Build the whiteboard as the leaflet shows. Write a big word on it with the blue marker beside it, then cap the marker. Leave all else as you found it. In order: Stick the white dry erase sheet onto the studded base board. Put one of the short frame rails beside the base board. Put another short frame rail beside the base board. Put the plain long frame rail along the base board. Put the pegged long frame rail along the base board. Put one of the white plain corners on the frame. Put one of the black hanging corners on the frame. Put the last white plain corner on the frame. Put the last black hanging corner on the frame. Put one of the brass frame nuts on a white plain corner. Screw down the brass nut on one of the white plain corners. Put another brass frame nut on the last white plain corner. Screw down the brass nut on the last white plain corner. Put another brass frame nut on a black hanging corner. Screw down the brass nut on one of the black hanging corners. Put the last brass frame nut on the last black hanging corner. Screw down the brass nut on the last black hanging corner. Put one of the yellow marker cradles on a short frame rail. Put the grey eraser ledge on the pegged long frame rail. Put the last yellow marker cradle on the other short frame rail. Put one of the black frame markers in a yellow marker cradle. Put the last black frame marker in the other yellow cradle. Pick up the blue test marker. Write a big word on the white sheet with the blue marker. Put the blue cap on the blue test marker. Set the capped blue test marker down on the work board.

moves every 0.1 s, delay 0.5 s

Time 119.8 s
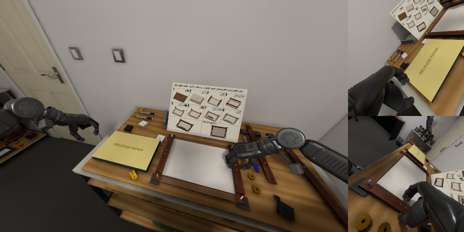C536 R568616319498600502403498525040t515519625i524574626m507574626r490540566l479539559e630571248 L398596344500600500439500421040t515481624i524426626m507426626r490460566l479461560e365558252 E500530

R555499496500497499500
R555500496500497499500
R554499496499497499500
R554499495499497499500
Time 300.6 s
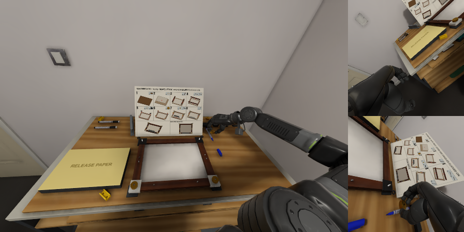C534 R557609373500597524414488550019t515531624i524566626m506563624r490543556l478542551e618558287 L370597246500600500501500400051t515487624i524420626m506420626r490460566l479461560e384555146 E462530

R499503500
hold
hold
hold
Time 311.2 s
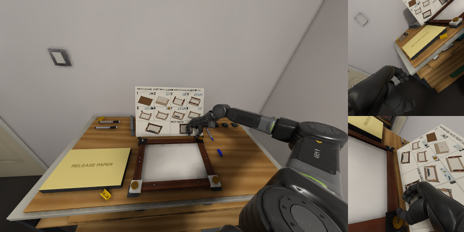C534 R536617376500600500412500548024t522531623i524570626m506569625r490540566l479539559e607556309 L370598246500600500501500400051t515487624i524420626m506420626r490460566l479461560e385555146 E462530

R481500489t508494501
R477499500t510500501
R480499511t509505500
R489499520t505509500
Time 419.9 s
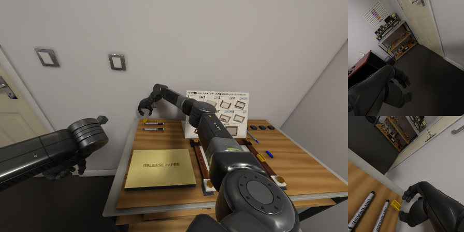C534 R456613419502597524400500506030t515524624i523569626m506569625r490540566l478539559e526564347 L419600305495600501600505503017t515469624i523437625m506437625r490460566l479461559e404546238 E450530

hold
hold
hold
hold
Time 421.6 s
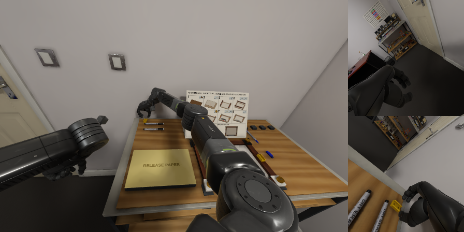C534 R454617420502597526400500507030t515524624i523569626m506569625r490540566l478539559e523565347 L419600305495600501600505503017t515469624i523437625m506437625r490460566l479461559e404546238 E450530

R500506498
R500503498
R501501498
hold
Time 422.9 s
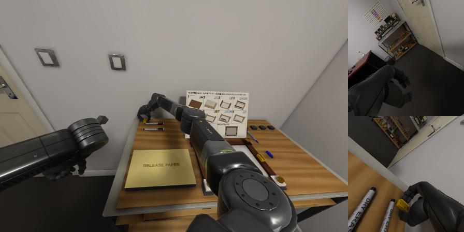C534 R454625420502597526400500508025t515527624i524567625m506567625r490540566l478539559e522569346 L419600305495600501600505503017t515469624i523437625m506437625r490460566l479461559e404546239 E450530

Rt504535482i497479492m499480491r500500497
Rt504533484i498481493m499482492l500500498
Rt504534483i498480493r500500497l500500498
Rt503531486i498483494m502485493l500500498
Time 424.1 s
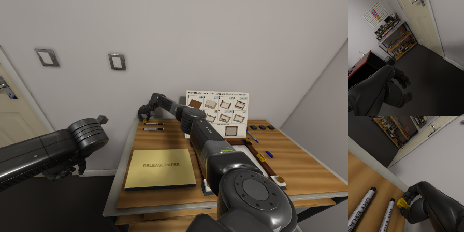C534 R454624420502597526400500508013t515534623i524563625m505562625r490541558l478541552e523567346 L419600305495600501600505503017t515469624i523437625m506437625r490460566l479461559e404546238 E450530

R535479466499497499500t504533485i498483494m500484493
R539487462499497499500t505537481i497481492m499481491
R540495461499497500500
R541498460500497500500t505537481i497480492m499480490
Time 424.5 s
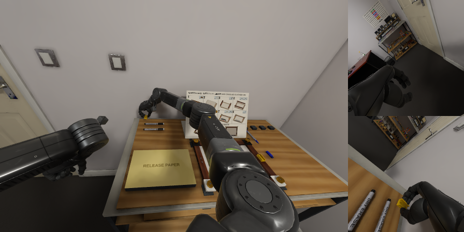C534 R458613417502596527400500508014t515533623i523563625m506562624r490542556l478542551e534562348 L419601305495600501600505503017t515469624i523437625m506437625r490460566l479461559e404546238 E450530

R541498460500497500500i498480493m502482491
R541499460499496499500t505536482i498481493
R540499460499496499500t504535483i497482493m504484492
R541499460499497499500t503533485i498484494m500485493
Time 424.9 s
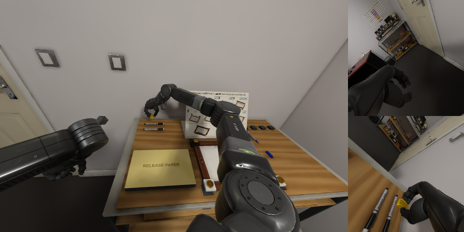C534 R472604404502596527400501504013t515534623i524562625m506562625r490543556l478542550e556559345 L419601305495600501600505503017t515469624i523437625m506437625r490460566l479461559e404546239 E450530

R541499461499497500500t503530487i498486495m499486494e540494466
R542499460499496499500t503528488i498487495m499487494e538497462
R541499460500496499500t503526489i498488495e535498459
R541499460500497499500t502525490i498488496m500488494e533496455
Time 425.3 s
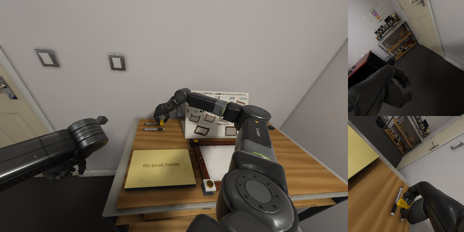C534 R491604386501596527400501499013t515533624i523562625m506561624r490543556l478542550e582556332 L419601305495600501600505503017t515469624i523437625m506437625r490460566l479461559e404546239 E450530

R541499461499497500500i498489496e531497451
R542499460499497500500e528498447
R542500461500496499500e525500445
R540502462500496499500t503526490i498487496m498487494e520502444
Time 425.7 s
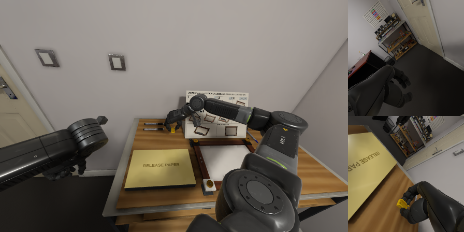C534 R506604372500596527400502495013t514533624i524562625m506561625r490543556l478542550e594554321 L419601305495600501600505503017t515469624i523437625m506437625r490460566l479461559e404546239 E450530

R536508466t503528489m498486494
R530515472499498499500t504528488i498486495
R521518480
R512517488500498500500t503524491i499488496m500487495
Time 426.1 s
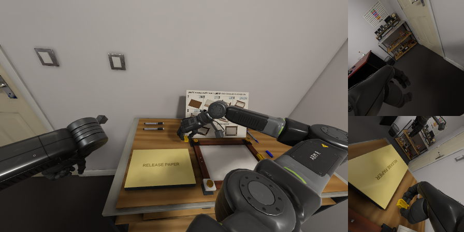C534 R523603355500596527400502491014t514533624i523562625m507562625r490543556l478542550e608552300 L419600305495600501600505503017t515469624i523437625m506437625r490460566l479461559e404546239 E450530

R505512495500499500500t502518494i499491497m500490496
R501507498i499492497
R500503499t502517494m499491496
hold
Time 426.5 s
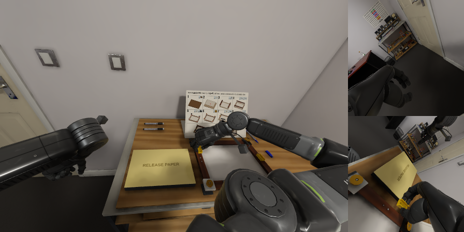C533 R538607341499596528401503487014t514533624i523562625m506562625r490543556l478542550e614554279 L419600305495600501600505503017t515469624i523437625m506437625r490460566l479461559e404546239 E450530

R499499500
Rt503521492i498490497m499489495
Rt503522492m499488495
Rt503523491i498489496
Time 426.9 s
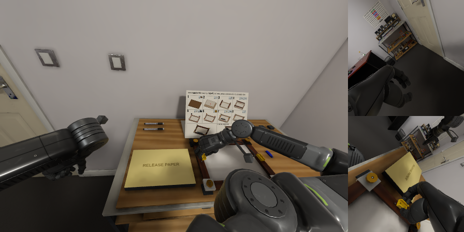C533 R542613338499596528401503485014t514533624i524562625m507562625r490543556l478542550e615555274 L419600305495600501600505503017t515469624i523437625m506437625r490460566l479461559e404546239 E450530

hold
R499499500
R498500501
Rt503524491m500488494
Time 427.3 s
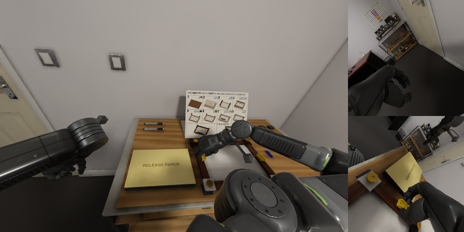C533 R542613338499596528401503485014t515533624i524562625m506562625r490543556l478542550e615555274 L419600305495600501600505503017t515469624i523437625m506437625r490460566l479461559e404546239 E450530

hold
hold
R499500500t502524491
R499501500
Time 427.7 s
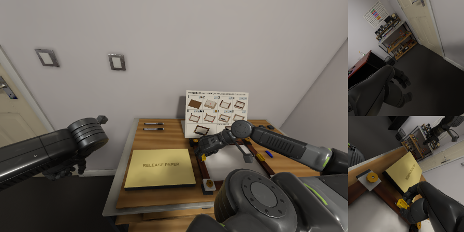C533 R542613338499596527401503485014t515533624i523562625m506562625r490543556l478542550e615554274 L419600305495600501600505503017t515469624i523437625m506437625r490460566l479461559e404546239 E450530

R499504500499500501500
R499505499
R499506499500501501500
R499506499500501501500
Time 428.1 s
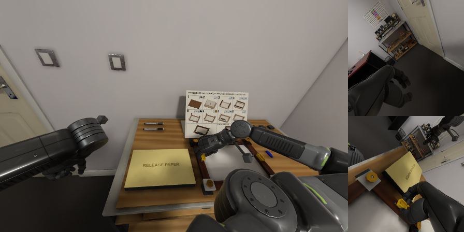C533 R541613339499596527401503485014t515533624i523562625m506561625r490543556l478542550e615555275 L419600305495600501600505503017t515469624i523437625m506437625r490460566l479461559e404546239 E450530

R499506499
R499505500
R499503500
R499502500
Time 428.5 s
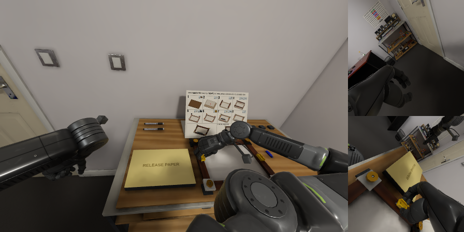C534 R541615339498596527401502486014t515533624i523562625m506561625r490543556l478542550e615555275 L419600305495600501600505503017t515469624i523437625m506437625r490460566l479461559e404546239 E450530

R499502500
hold
hold
hold
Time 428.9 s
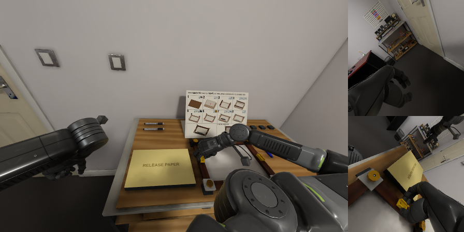C533 R541618338497596526401501486014t515533624i523562625m506561625r490543556l478542550e615556275 L419600305495600501600505503017t515469624i523437625m506437625r490460566l479461559e404546239 E450530

Rt501512497i499495499m500494498
Rt500501500i500499500m500499500
Rt500499500i500501500m500501500
Rt500499500i500502500m500502500
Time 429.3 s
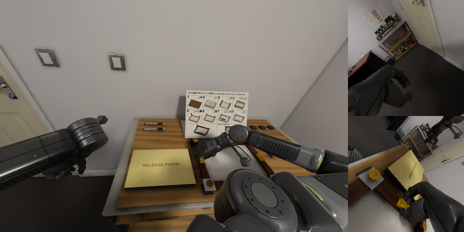C533 R541619339497596526401501486014t515533624i523562625m506561625r490543556l478542550e615556275 L419600305495600501600505503017t515469624i523437625m506437625r490460566l479461559e404546239 E450530

Rt500499500i500502500m500502500
Rt500498500i500503500m500503500
Rt500497500
R499499499t500496500i500501500r500499501l500499501
Rm500501500r500499502l500499503
Rm500501500r500498506l501498506
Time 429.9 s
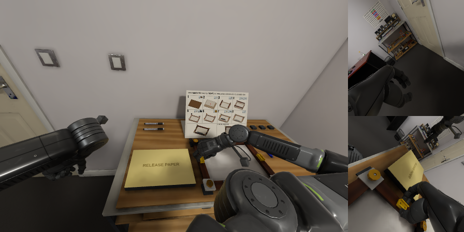C533 R541619339497596526401501486019t515530624i523565625m507564625r490543556l478542550e615556275 L419600305495600501600505503017t515469624i523437625m506437625r490460566l479461559e404546239 E450530

R499499500498501500500i500501500r500499504
R499499501494501500500r500499506
R499499502490502499500r500499505l500500502
R499499503485502499500l500500502
R499499502484502498500
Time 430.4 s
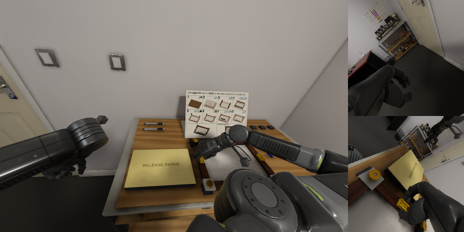C533 R541619339497596526401501486024t515527625i523567625m507566625r490542557l478541551e615556275 L419600305495600501600505503017t515469624i523437625m506437625r490460566l479461559e404546239 E450530

R499499502487502499500r500500501l500500502
R499498501492502499500
hold
hold
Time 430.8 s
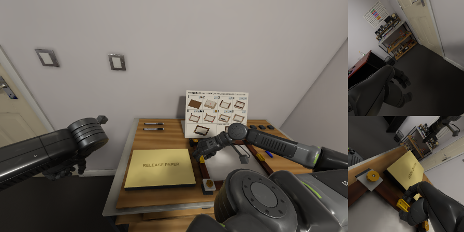C533 R541619339498598519401500488026t515526624i523567625m507567625r490541563l479539557e614555279 L419600305495600501600505503017t515469624i523437625m506437625r490460566l479461559e404546239 E450530

hold
Rt500505500i500495500m500495500
hold
Rt500505500i500495500m500495500
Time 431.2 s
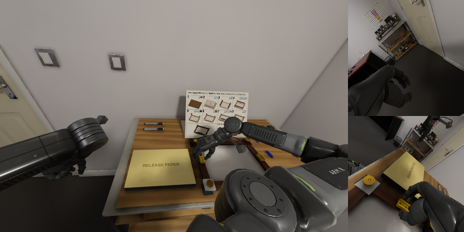C534 R541619339500600500400500491026t515526624i523567625m507567625r490540566l478539559e613554287 L419600305495600501600505503017t515469624i523437625m506437625r490460566l479461559e404546239 E450530

Rt500505500i500495500m499500500
Rt500508498i500496499m499496499
Rt502523491i498489496m499489495r500500497l501500498
Rt504536482i497482492m499482491
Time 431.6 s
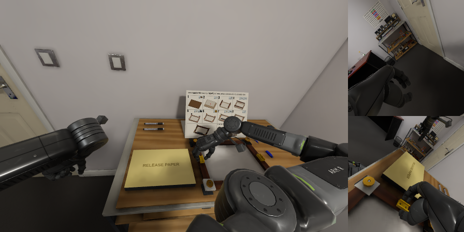C534 R541619339500600500400500491019t515529625i523564625m507564625r490540566l478539559e613554287 L419600305495600501600505503017t515469624i523437625m506437625r490460566l479461559e404546239 E450530

Rt504533484i497483493r500500497l501501497
Rt504532485i498481493m500482492r500500497
Rm500482491r500500497l501500498
Rm500482492r500500497l500500498
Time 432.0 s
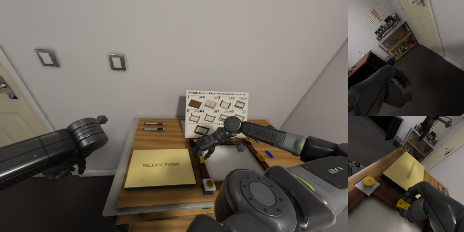C534 R541619339500600500400500491015t515533624i524562626m506563625r490540565l478539559e613554287 L419600305495600501600505503017t515469624i523437625m506437625r490460566l479461559e404546239 E450530

Rt503529487i496483494m499483493r500500497l500500498
Rt503527488i496485494m500485493l500500498
Rt502523491i497487495m499487494r500501497l500501498
R500500499t502521492i499488496l500501498e500505500
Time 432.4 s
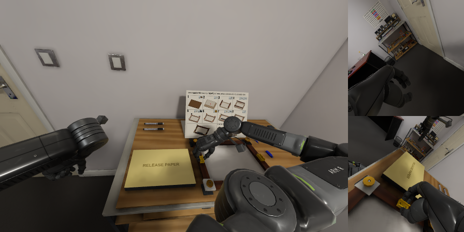C534 R541619339500600500400500491013t515534624i524562625m506562625r490540562l479540556e613554287 L419600305495600501600505503017t515469624i523437625m506437625r490460566l479461559e404546239 E450530

R500502499t502520492m499488495l500501498
R500503499m499489495r499501499
R500506499i498489496l500501499
R500508499t502524491i497487496m499488495r499501499
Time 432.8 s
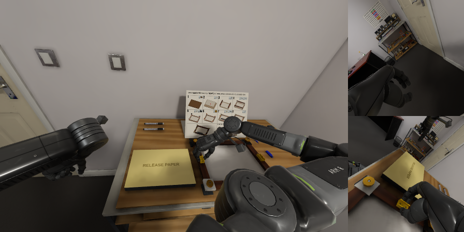C534 R541619339500600500400500491013t515533624i523562625m507562625r490540559l479540553e613554287 L419600305495600501600505503017t515469624i523437625m506437625r490460566l479461559e404546239 E450530

R500510500t503529488i497485495m499486494r500502499
R500512500t504534485i497483494m499484493
R501513500t505535484i498483493
R501514500m500484493
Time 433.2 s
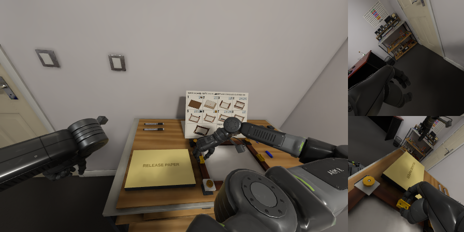C533 R541620339500600500400500491014t515533624i524562625m506562625r490541557l478541551e613555287 L419601305495600501600505503017t515469624i523437625m506437625r490460566l479461559e404546239 E450530

R501515500t505535484
R501515500
Rt504535484i498485495m500486494
hold
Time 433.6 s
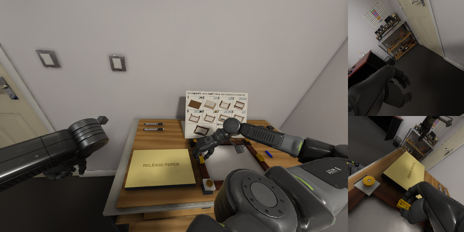C533 R541621340499600500400499491013t515532624i523561625m505561624r490543556l478542551e613556288 L419601305495600502600505503017t515469624i523437625m506437625r490460566l479461559e404547240 E450530

Rt504533485i498486495
hold
R502514499t503531487i497488496m499488495
R502512499
R501510500t504533486i497487496m499487495
R501506500500500499500t504534485i498486495m499486494
R500503500
R500500500500500500500
R499498500
R499497500t504532486i497486495m500486494
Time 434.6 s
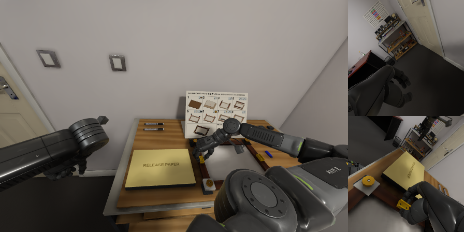C533 R541621340499600500400499491013t515531624i523559624m506560623r490543556l478542551e613556288 L419601305495600501600505503017t515469624i523437625m506437625r490460566l479461559e404547240 E450530

R499497500501500500500t504531487m500487494
R499497500t503529488i498487495
Rt503528489m500487494
Rt503527490i499488496m500488495
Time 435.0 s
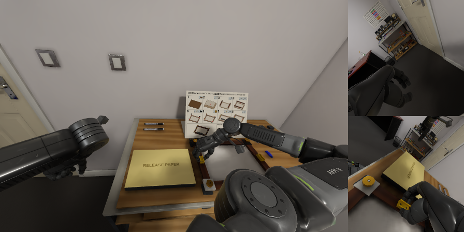C533 R541620339499600500400499491013t515532624i524560625m505560624r490543556l478542551e613555287 L419600305495600501600505503017t515469624i523437625m506437625r490460566l479461559e404546239 E450530

Rt502526490
Rt502525491i498489496m499489495
R499499499t502523491i498490496m499490495
R499500499t501517495i498492498m499492497
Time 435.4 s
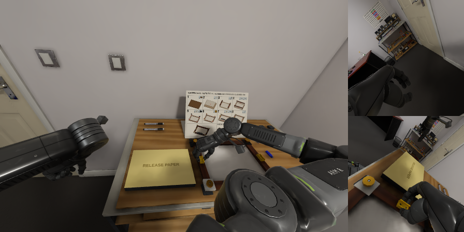C533 R541620339499600501400499491014t515532624i524560625m506560625r490543556l478542551e613555286 L419600305495600501600505503017t515469624i523437625m506437625r490460566l479461559e404546239 E450530

R499500500t500506498i500498499m500497499
Rt500499500i500501500m500501500
R499500500i500502500m501502500
Rt500499500i500502500m500502500
Rt500499500i500503500m500503500
Rt500495499i500505500m500505500r500499501l500499501
Rt500493499i500506500m500506500r500499502l500500503
Rt500496500r500498506l500499504
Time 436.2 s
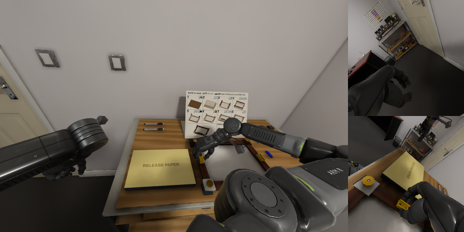C533 R540620339499600501400499491018t516529625i524562625m506562625r490543556l478542551e613555287 L419600305495600501600505503017t515469624i523437625m506437625r490460566l479461559e404546239 E450530

Rr500499504l501498506
R499498499r500499507
R499494499r500499505l500499502
R499488500500501500500r500499503l500500502
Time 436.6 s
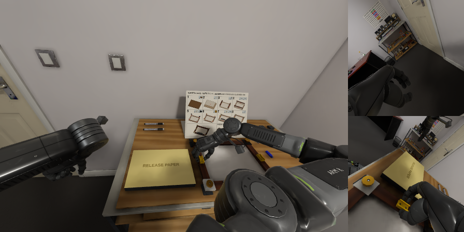C533 R540620339499600501400499491024t516527624i524566625m506566625r490543556l478542551e613555287 L419600305495600501600505503017t515469624i523437625m506437625r490460566l479461559e404546239 E450530

R496479504500503500500r500500502
R491470510500506500500t499502500i500498500m500499500r500500501l501499502
R484469518500511500500t500507499i499498500m500498500
R479472524500515500500t500502500i500499500m500499500
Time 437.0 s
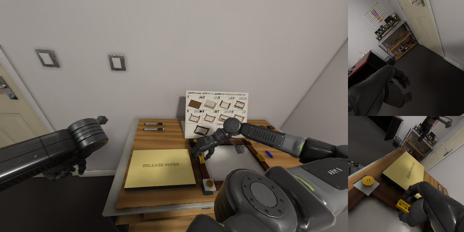C533 R540619339499600501400499491030t516524624i524569625m506569625r490541564l478540558e613555286 L419600305495600501600505503017t515469624i523437625m506437625r490460566l479461559e404546239 E450530

R476481529500517500500t501508498i499497499m500497499r500500499
R475490531500518500500t500498500i500500501m500500501r499500500e490497527
R474496532500519500500m500500501r499500500
R473498532500519500500t499496501i500501501m500501501r500500501
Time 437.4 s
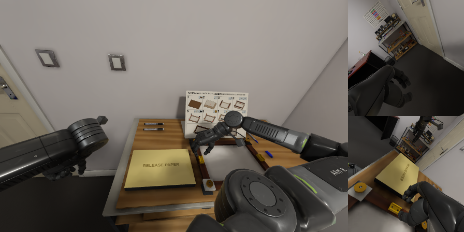C533 R537609343499600501400499500027t515526624i524568625m506568625r490540566l479539559e612553289 L419600305495600501600505503017t515469624i523437625m506437625r490460566l479461559e403546239 E450530

R473499531500519500500
R473499531501520500500
R474499531501520500500
R474499532501519500500
